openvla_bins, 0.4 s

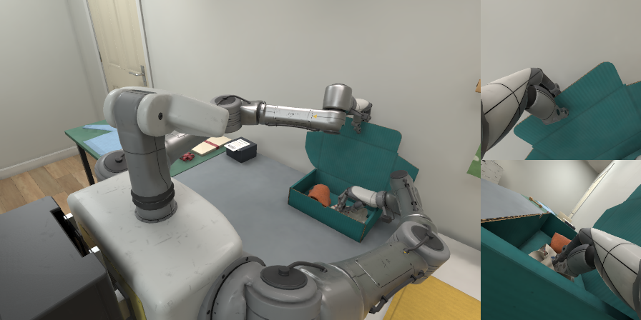R 391 190 1064, -33 61 72, -65 -70 30, 0, tips 18 47 135, 27 55 136, 7 54 137, -11 54 131. L 431 -115 988, 29 65 70, -68 66 -33, 4, tips 16 -37 134, 25 -56 135, 6 -59 135, -11 -61 131. Base. Camera 724, 1 -86 -51

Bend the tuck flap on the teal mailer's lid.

128 128 128 128 128 128 0 131 152 115 124 114 121 127 120 124 128 128 128 123 133 125 169 150 91 0 130 108 119 125 139 123 128 132 125 128 133 128 128 128 128
